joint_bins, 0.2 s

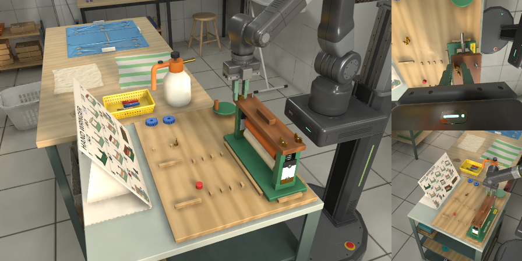R joints -13 21 101 0 57 102, 451 27 207, 0 0 -100, -100 -3 0, 22. Torso joints 529. Base. Camera 873 911 741, -24 -79 -57, -95 30 -2

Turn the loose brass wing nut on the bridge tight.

127 127 127 128 130 129 65 128 128 128 128
